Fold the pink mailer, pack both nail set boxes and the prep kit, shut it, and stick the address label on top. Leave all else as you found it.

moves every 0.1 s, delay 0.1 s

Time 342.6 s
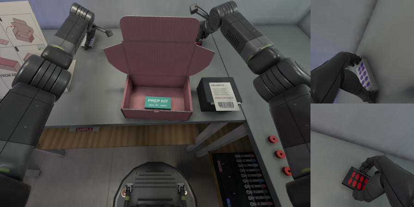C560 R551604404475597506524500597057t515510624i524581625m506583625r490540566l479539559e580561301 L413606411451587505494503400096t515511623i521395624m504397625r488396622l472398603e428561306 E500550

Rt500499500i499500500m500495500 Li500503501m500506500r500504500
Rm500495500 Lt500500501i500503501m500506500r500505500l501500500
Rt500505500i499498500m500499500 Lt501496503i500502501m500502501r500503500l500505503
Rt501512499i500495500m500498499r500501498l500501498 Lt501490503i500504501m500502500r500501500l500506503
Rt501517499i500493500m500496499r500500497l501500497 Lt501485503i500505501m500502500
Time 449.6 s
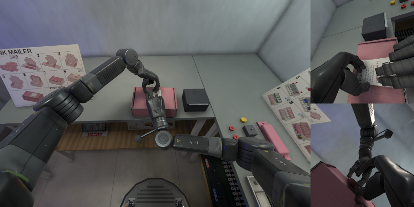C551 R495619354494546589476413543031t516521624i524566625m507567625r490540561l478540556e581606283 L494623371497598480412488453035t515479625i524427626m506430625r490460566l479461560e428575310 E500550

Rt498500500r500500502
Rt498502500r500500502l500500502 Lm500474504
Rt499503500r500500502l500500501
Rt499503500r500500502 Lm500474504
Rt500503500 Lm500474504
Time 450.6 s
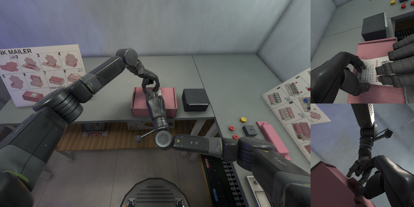C551 R495619354494546589476413544028t514524624i524567625m507567625r490540566l478539560e581606283 L494623371497598480412488453036t515479625i524428625m506429625r490460566l479461560e428575310 E500550

hold
Rt502501500
R500500500
R500500496
R500499492t502501500 Lm500472504
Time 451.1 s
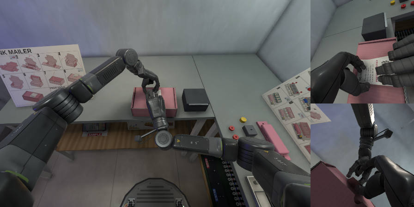C551 R495619354494546589476413544027t514525624i524567625m507567625r490540566l478539560e581606283 L494623371497598480412488453036t515479625i524428625m506429625r490460566l479461560e428575310 E500550

R500499488
R501499487t500501500
R500500487
R500500485e502502497
R501500484
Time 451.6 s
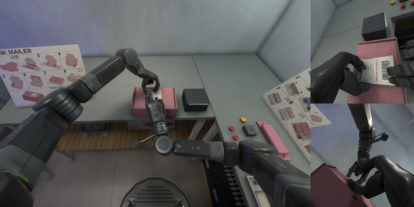C551 R495619348494546589476413543026t516526624i524567625m507567625r490540566l478539560e582608280 L494623371497598480412488453036t515479625i524428625m506428625r490460566l479461560e428575310 E500550

R501499486
hold
R500500499
hold
Lm499474504
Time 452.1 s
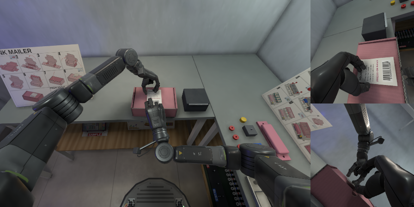C551 R495618342494546589476413543026t515526624i524567625m507567625r490540566l478539560e582609279 L494623371497598480412488453036t515479625i524428625m506427625r490460566l479461560e428575310 E500550

hold
hold
R501501503
R501501504 Lm500475504
hold
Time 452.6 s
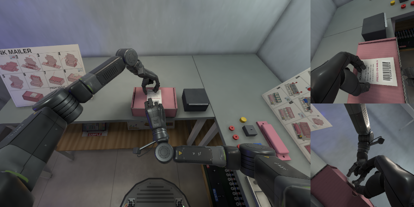C551 R495619342494546589476413544026t515526624i524567625m507567625r490540566l478539560e582609279 L494623371497598480412488453036t515479625i524428625m506427625r490460566l479461560e427575310 E500550

hold
hold
R502509494499506506500t500501500m499500500
R504519487499512511500t500506499i500497500m499498500r500500499l500500499
R505524485499514513500t500502500i500498500m500499500r500501500l501500500
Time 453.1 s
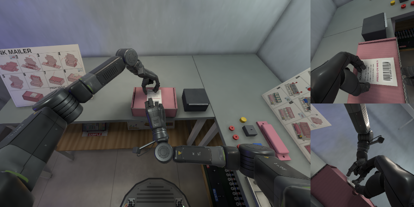C551 R495620341496546589481413545026t515526624i524567625m507567625r490540566l478539560e581610277 L494623371497598480412488453037t515479625i524428625m506426625r490460566l479461560e427575310 E500550

R505524489499513512500t500504500m500499500
R503524498499508507500t500509498i500496499m500496499r500500498l500500498e485509491 Lm500477504
R502523506t500501500i500499500m500499500r500499500l500500501 Lm500478504
R502515512t500505498i500496499m500497499r500500499l500500499
R501507513t499495501i500502500m500501501r500500501l500500501 L500511498m500479504
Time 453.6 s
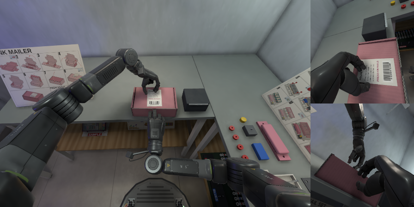C551 R497633338504547588503412547014t516534623i524563625m506563624r490540565l479539558e572618270 L494623371497598480412488453037t515479625i524428625m506426625r490460566l479461560e428575310 E500550

R501502510 L500511495
R501500504500500500500i500502501r500500501 L500511491m500480504
Ri500502501 L500511488
R501500502 L501511487m501484504e494503498
Ri501503501m500502501 L501511489m501487503
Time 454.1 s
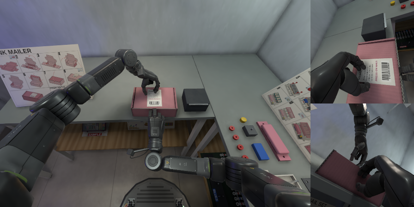C551 R497634340504547588503412547018t515530624i523562625m506563625r490540566l478539559e571617270 L494622369497598481413489453040t515479625i524428625m505421626r490460566l479461560e425576309 E500550

Ri501504501 Lm502490503
Lm502493503
Lm502496503
Ri501504501m500502500 L500512495m503497503
Ri501505502m500503501 L500512491m503499502
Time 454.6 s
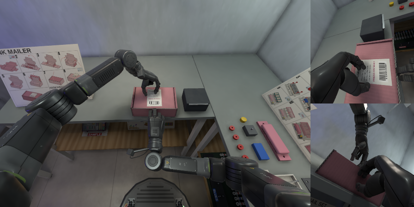C551 R497634340504547588503412547018t515530624i523563625m506563625r490540566l478539559e571617270 L494622367498598482413489453041t515479625i524428625m505419627r490460566l479461560e423576309 E500550

L499511486m502500502
L498511483m502501502
Ri501506501 L498510484m501502501
L498510489m501502501
Ri501506501 Lm500503501
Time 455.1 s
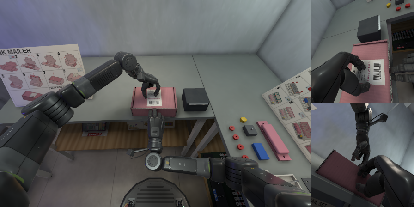C551 R497634340503547588503412547019t515530624i524563625m506565625r490540566l478539559e571617270 L494622363498598481412489453039t515479625i524428625m508422627r490460566l479461560e420577307 E500550

Ri501506501 Lm500503501
Ri501507501 Lm499503501
Rm501502500 L497509496m499503500
L497509489
Rm501501501 L497508482m499503500
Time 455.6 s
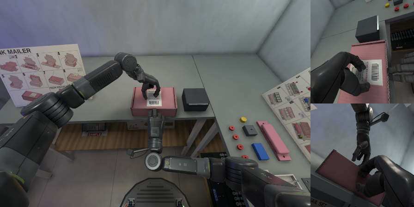C551 R497634340503547588503412547020t515530624i524564625m506565625r490540566l478539559e571617270 L494622362497598480412488453037t515479625i524428625m507426626r490460566l479461560e419577307 E500550

Ri501507502 L497507478
Rm500501501 L498506478
L498506478m500497502
L499504481m500496502
Rm499500499 L497495499m501495502
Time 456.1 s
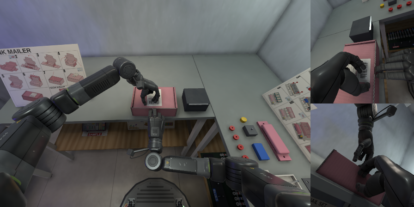C551 R497635340504547588503412547020t515530624i524565625m507565626r490540566l478539559e571617270 L494623352497598480412487453034t515479625i524428625m506432624r490460566l479461560e413580304 E500550

Rm499499499 L495487518m501494502
L493487534
Ri499500500m500499500 L492494540m500500499
Ri499499500 L492499539
Ri499498499 L493503533m500502499
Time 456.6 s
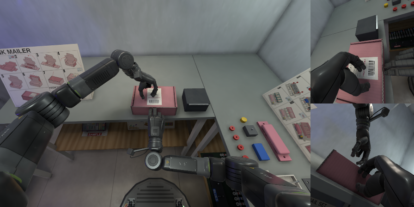C551 R497634340504547588503412547023t515529624i524570627m506565625r490540566l478539559e571617270 L491620362496597478412486454037t515479625i524428625m507426626r490460566l479461560e419576307 E500550

Ri500496499 L496509519m500501500
Ri500496499 L498513506
L499510491e493504496
L497507481
L498506476m500497502
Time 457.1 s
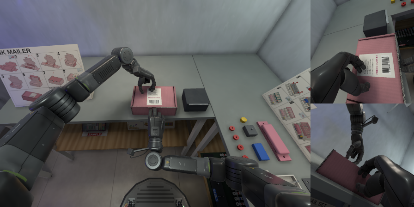C551 R497635340504547588503412547020t515529624i524565626m506564625r490540566l478539559e571617270 L489623371496598479412487454035t515479625i524427625m506430624r490460566l479461560e424575309 E500550

L498506475m500496502
L498505474m500495503
L499505474m500494503
L499505474m500494503
L499505474m501493503
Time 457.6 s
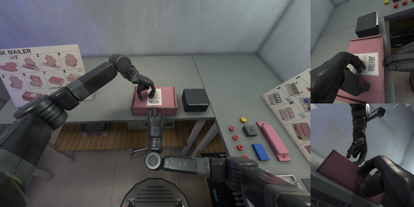C551 R497635341504547588503412547020t515529624i524565625m506564625r490540566l478539559e571617270 L488624360497598480412487453035t515479625i524428625m506430624r490460566l479461560e415578305 E500550

L499505474
L500503477m501494503
L503495491
L508488508m501495503
L515488523m500498501
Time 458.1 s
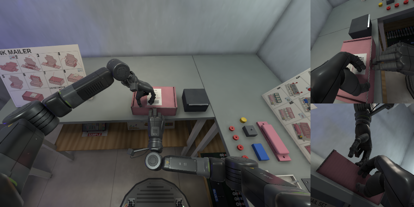C551 R497635341504547588503412547020t515529624i524565625m506564625r490540566l478539559e571617270 L488623351496598479412487453037t515479625i524428625m507425626r490460566l479461560e410580302 E500550

L519493530m500503499
L519497532m499504498
L518498531m500504498
L515502526m500502499
L512506519
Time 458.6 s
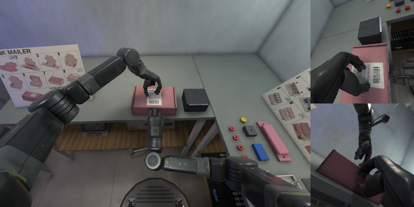C551 R497635340504547588503412547020t515529624i524565625m506564625r490540566l478539559e571617270 L497620366496597478412486454037t515479625i524428625m506427626r490460566l479461560e426575309 E500550

L506510511
L502512502
L499509491e491505498
L497507481
L497506476m500497503
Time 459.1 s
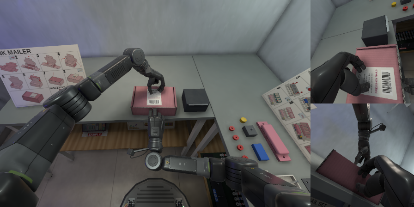C551 R497635340504547588503412547020t515529624i524565625m506564625r490540566l478539559e570617270 L501623371496598479412487454035t515479625i524427625m506430623r490460566l479461560e433574311 E500550

L498505474m500496503
L498505474m500495503
L499505474m500494503
L499505475m500493503
L499505474m501493504
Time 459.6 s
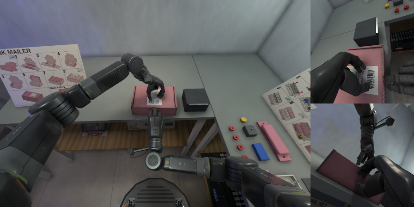C551 R497635340504547588503412547020t515529624i524565625m506564625r490540566l478539559e571617270 L500623359496598480412487453035t515479625i524428625m506431624r490460566l479461560e423578307 E500550

L499505474m501493504
L498505475
L499506482m501494503
L499506491
hold
